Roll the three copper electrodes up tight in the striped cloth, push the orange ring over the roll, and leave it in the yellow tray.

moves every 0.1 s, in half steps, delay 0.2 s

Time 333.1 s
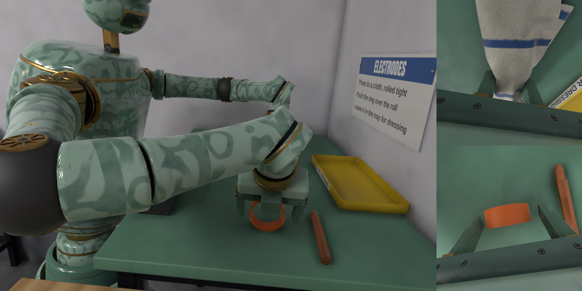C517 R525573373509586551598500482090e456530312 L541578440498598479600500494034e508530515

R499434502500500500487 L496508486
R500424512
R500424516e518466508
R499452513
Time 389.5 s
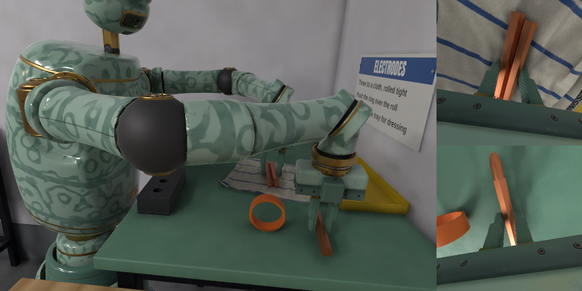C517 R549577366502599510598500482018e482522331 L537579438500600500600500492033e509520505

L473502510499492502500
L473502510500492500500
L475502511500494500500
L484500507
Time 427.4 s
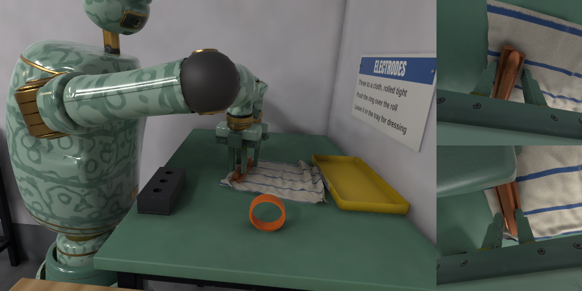C517 R515575431504599510594500466021e496510357 L522577453496599490594500467041e506522528

L498496496500500500483
L498498496
L498498496
hold
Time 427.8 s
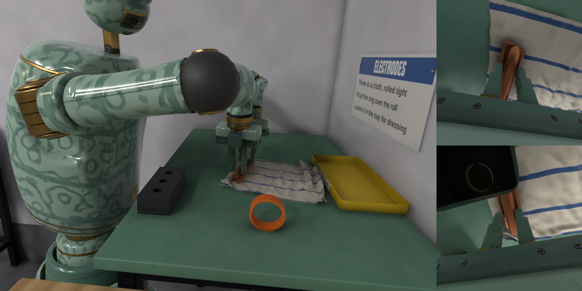C517 R515575431503599510594500466021e496510357 L522575452496599490594500467023e506521527

L498500499
hold
hold
R498496499500500500509 L500496500500500500507
R498490496 L499490502
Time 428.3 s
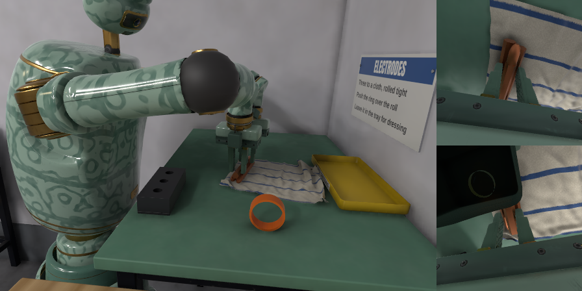C517 R515575431504599510594500466021e496510357 L522575451496599490594500467023e506521527

R501466487498496499500 L504470509
R508444475497490498500 L515452518501504498500
R524448459490474494500 L543450525504516493500
R540464447482454492497 L566460527507532488497
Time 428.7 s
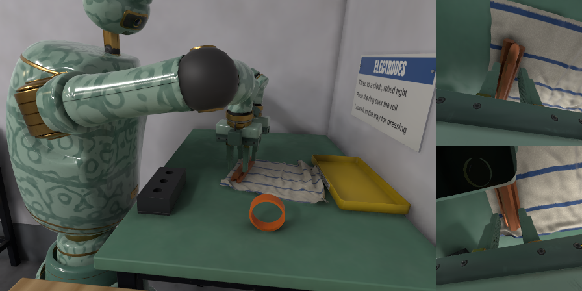C517 R515570429504600509595499468030e494506354 L523571453496599490594500466030e505517528

R543480453477442489500 L562476517508544482500
R536492466475436488500 L547488507510554478500
R531498474473434487500 L538494502511558477500
R533500475473434487500 L537498501512558475500
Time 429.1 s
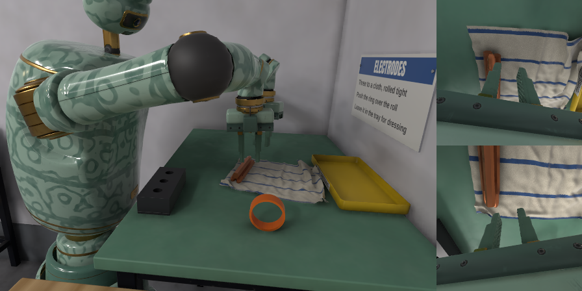C517 R524563419509600498599491505027e493505353 L535563457505600495581493442027e506516526

R539502476473434487500 L538500499512560475500
R545504478474436485500 L540500495511560477500
R553508480474434485500 L543502490511558477500
R561510482476434486500 L546506485511558477500
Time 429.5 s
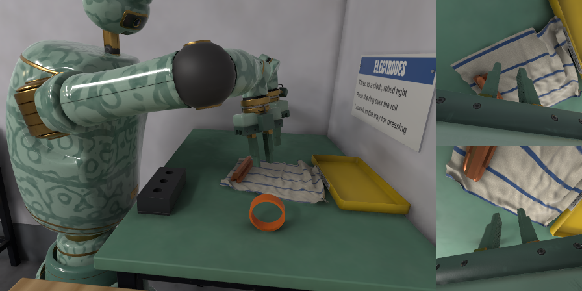C517 R532564413523596486582489555027e494509354 L544563457521598497544488411027e507522525

R565512484476434486500 L549508480510558476500
R561510487476440486500 L551510476510558476500
R537506492484464491500 L552512475511560477500
L547510474510556478500
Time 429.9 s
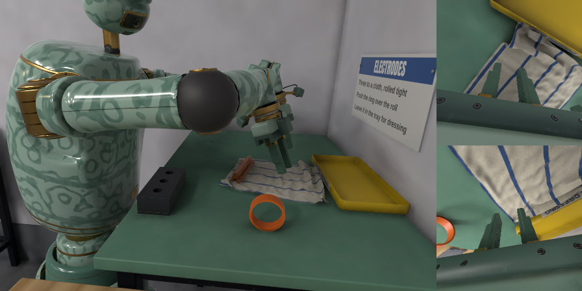C517 R546566410540590484544497590027e495519352 L555564454536593492499492400027e507531522

R500498500501498498500 L528506484505534484500
hold
L500498500
hold
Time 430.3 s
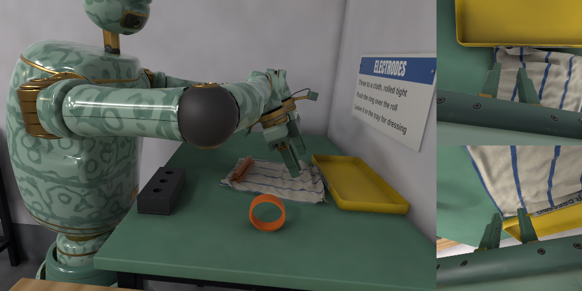C517 R549566409544588484534500594027e495521352 L563566449544589484466500406027e507536520

R497504501500500500496 L496502500500500500496
R487522506 L486520501
R476538514500500500496 L476540502500500500497
R479544513e502532504 L476546502
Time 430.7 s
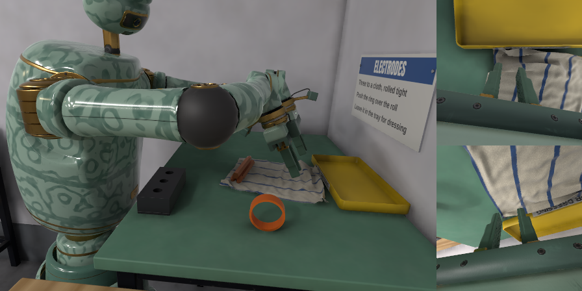C517 R548568409544588484534500594023e495522352 L563567449544588484466500406023e507537521

R485542510 L482542503
R491532504 L490530501
R495518501 L495520501
R497512501 L497512501
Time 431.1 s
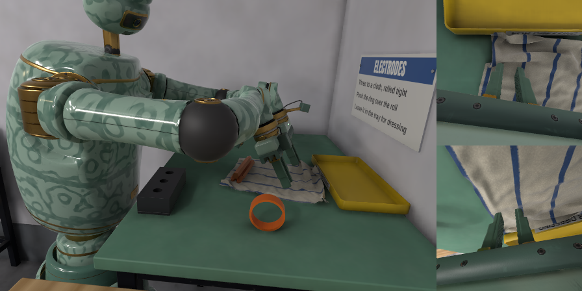C517 R544577412544588484534500594020e496528352 L558577450544588484466500406020e505543523

R497508501 L497508501
R486504504 L486504504
R474502508 L476502509
R471502511 L472502512
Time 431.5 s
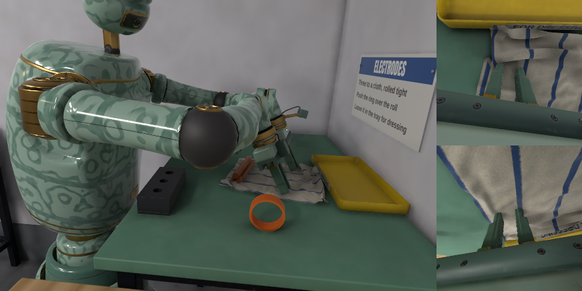C517 R544579412544588484534500594020e496529352 L558579450544588484466500406020e504544524

R473502510 L472502509
R472502509 L472502509
R472502509 L472502512
R471502511 L472502512
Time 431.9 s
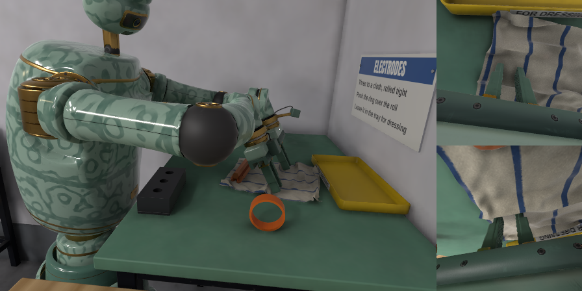C517 R538579414545588484534500594020e496527353 L552579452544588484466500406020e503544528

R473500510499500502503 L474500508500500500503
R484490504 L484488504
R500476500 L500476500
R518464492 L520464493
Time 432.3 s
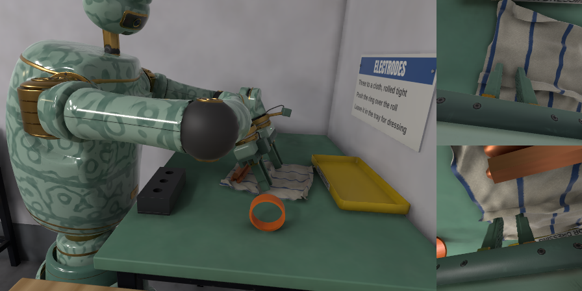C517 R532579416544588484534500594023e496525354 L546579454545588484466500406023e502543531

R534460485 L534460490501500503503
R542460480 L545458487
R542462480501500498503 L545460487
R526474487 L526476492
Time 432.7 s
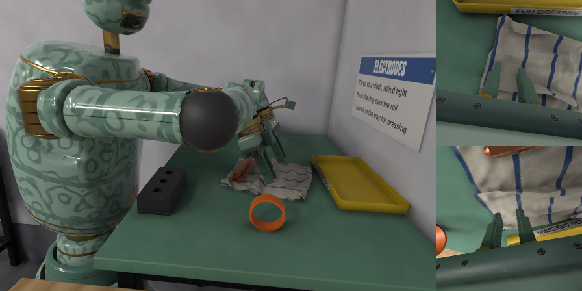C517 R538572414544588484534500594023e496521352 L552572453544589484466500406026e505538527

hold
L499498502
R499498502 L499498502
hold
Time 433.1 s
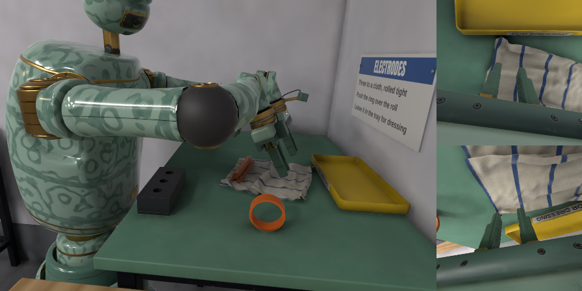C517 R542568411544588484534500594026e495521351 L557567451543589484466500406026e506536524

hold
hold
R503498495510528506500 L506496501494470510500
R508496491522556510500 L513494501490442522500
R510494490525566512500 L514494499488434525500
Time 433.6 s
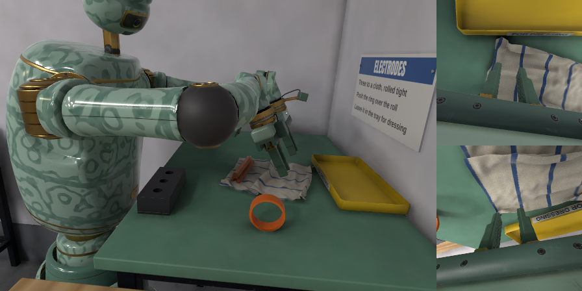C517 R543567411541589484542497591026e495520352 L558567452542590486476497403026e506535523

R510492490525566512500 L512494500488432525503
R510494494525564512500 L510494499488432525500
R511496497525564512503 L510496494488432525500
R516498500525564512500 L511498488488432525500
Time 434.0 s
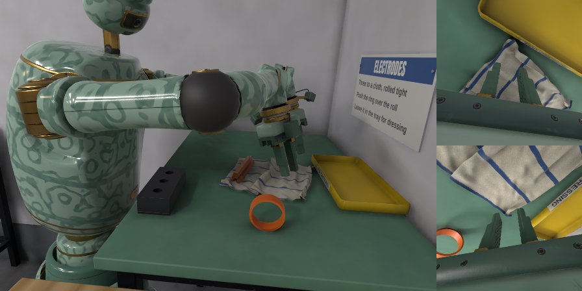C517 R545566409527595484577489562026e496516354 L560566452529595495522488403029e508530516

R519498504525564512500 L512500484488432525500
R518502508525564512500 L509502480488434525500
R522504510525564512503 L507504476488436525504
R522508513522554510500 L507510472491448520500
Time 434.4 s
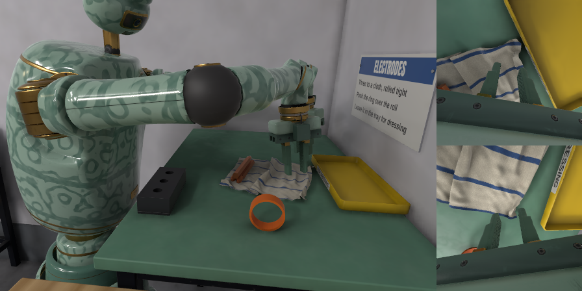C517 R549567410510599496599491508029e497514358 L564566448508600496575491434029e510523502

R524512519517546507500 L507512465492462514500
R526516522513534505500 L504516461495472509500
R523518525510522503500 L503518463497480505500
R513512514504512500500 L501510478498490503500
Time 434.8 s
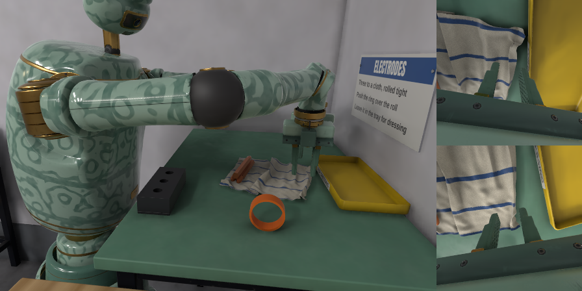C517 R555569414503600508596499471032e499516363 L565570440497600491593499462033e508523487

L500502493
R499498502
hold
R500504500 L500502500499500497500
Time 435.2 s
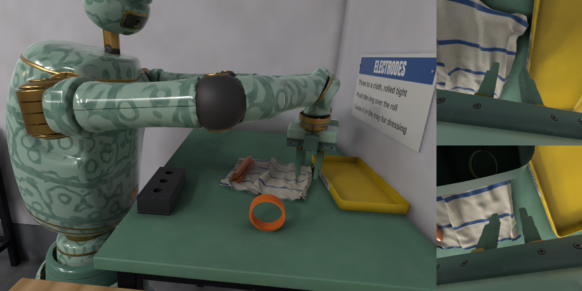C517 R557571416503600509594500466032e499518365 L566571437496599490594500466033e506523480

R496522500498500492500 L500520500498500492500
R492538502495500485497 L497538501496500486497
R494536503495500488500 L496538502495500488500
R496526502499500495491 L496528502497500494490
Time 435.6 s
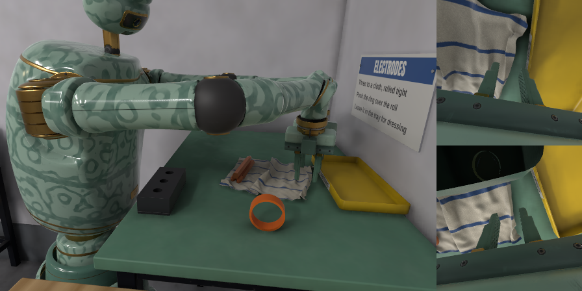C517 R556576416509599507594494466029e499520362 L566576437502599489594494467030e508526489

R497514501 L497514501
R499504502500500500488 L500504500500500500489
R500500500 L500500500
R498500499500500500495 L498500499500500500495
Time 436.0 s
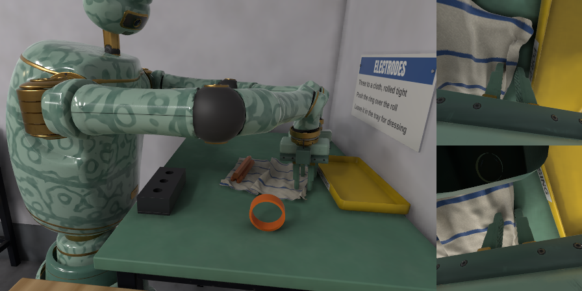C517 R556580416511599507594491466007e499522362 L565580437505599487594491467008e509529492

hold
L499500502
L499500502
R498496499 L497498501
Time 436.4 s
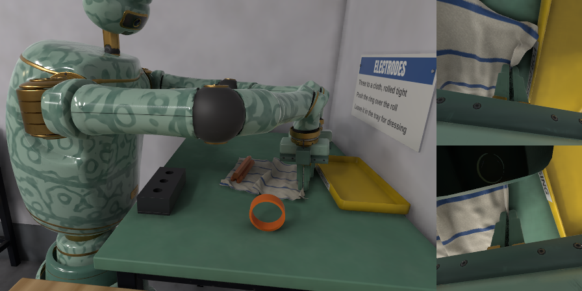C517 R556580416511599507594492466002e499522362 L565580437505599487594491467003e509529492

R495484501 L496484500
R491470504 L492470502500500500490
R486464504 L486464504
R484466504 L484466504
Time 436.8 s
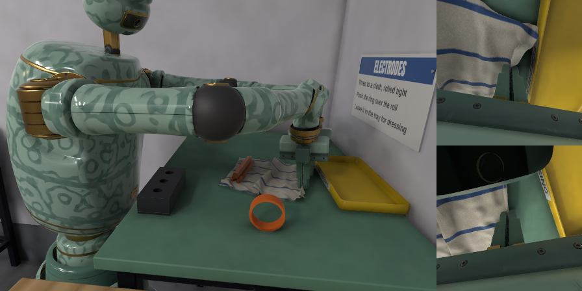C517 R555577416512599507594491466002e499520361 L565577438505599488594491467002e509528494

R489478503 L491478504
R496492502 L495492501
hold
hold
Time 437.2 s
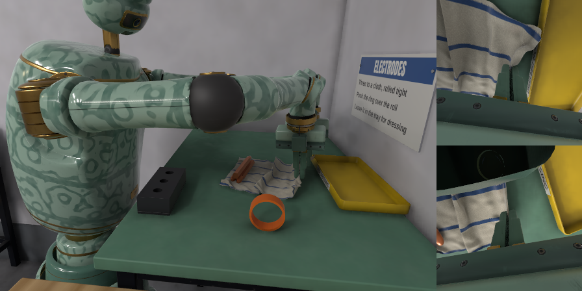C517 R553572417511599507594492466002e498517360 L562572438505599487594491467002e509526496

hold
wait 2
R483462506 L483462506
R466424510501500503500 L462424513501500503500
R457410514501500505500 L452412518501500505500e496444535
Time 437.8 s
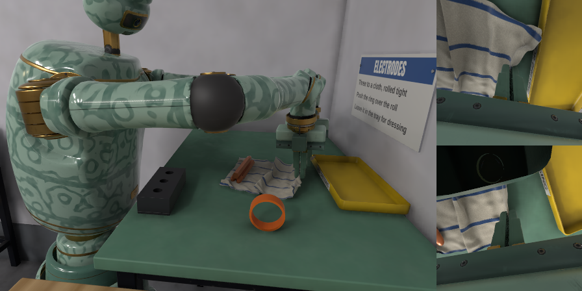C517 R553571417511599507594492466002e498515360 L562571438504599488594492467002e510524498

R454416515501500505500 L451418517
R448424518501500505500 L445424519501500505500
R440432520503500506500 L436430523502500508500
R430440524502500508500 L429436526502500508500
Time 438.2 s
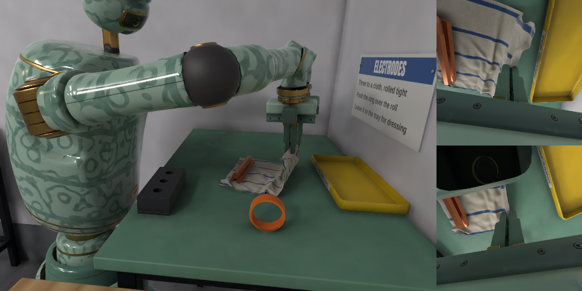C517 R545555420509599508594494466002e496506359 L553555441503599488594493467002e509515504

R422448526502500508500 L424446527502502508500
R417460528 L418458529
R416472530 L416470530501500505500
R412484532 L412484532
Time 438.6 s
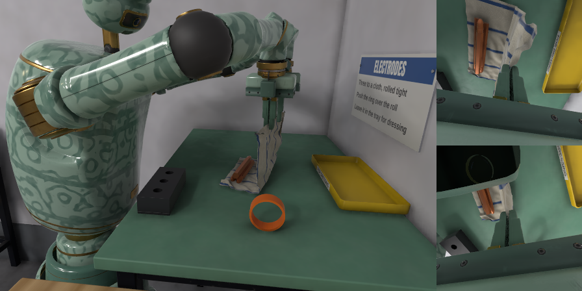C517 R528541426505599510594499466002e491494358 L536541448498599489594498466002e505503517

R410496531500500504500 L410496531
R416512530 L413510530
R421526528 L419522527
R425538526 L427534527
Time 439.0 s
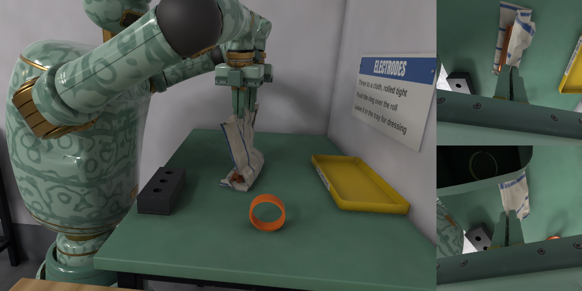C517 R509538433504599509594499466002e488488358 L517538454497599490594499467002e501500529

R430544524 L430544524
R442546520 L441546521
R454546515 L453546517
R461544512 L461546512
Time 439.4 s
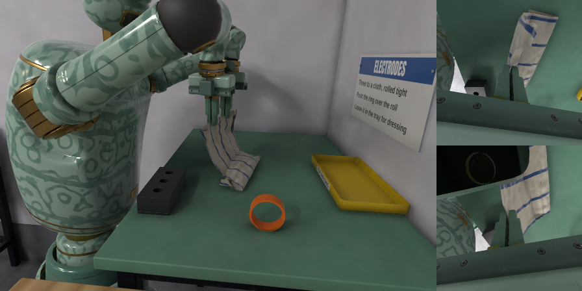C517 R494547438504599509594500466002e489488362 L501547460497599490594500467002e498504537

R468540511 L466542510
R480524507 L480524507
R493508500 L494508503
hold
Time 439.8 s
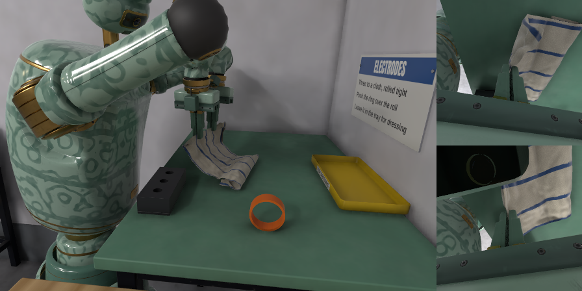C517 R486557441503599510594500466002e492491365 L494556463496599490594500466002e498508540

hold
hold
hold
hold
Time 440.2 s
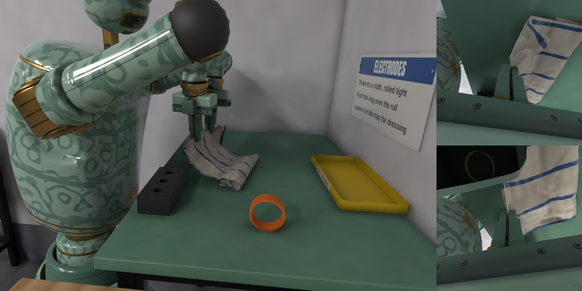C517 R486557441503599510594500466002e492491365 L493557463496599490594500467002e498508540

R485512505503500511500 L484512504503500511500
R471524511509500521500 L471526511507500520500
R470528512509500524500 L471530511509500524500
R473524510509500521500 L473524510509500521500
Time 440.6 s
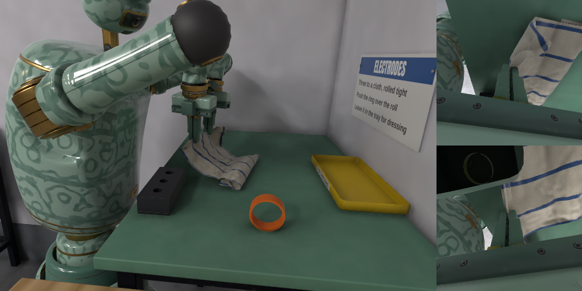C517 R483560442495599513594509466002e493495365 L490560464489599493594508467002e499510540

R478520506506500517500 L480518507506500517500
R484514504505500512500 L484516504504500514500
R488512505506500510500 L486514504503500511500
R489512503504500509500 L488512505504500509500
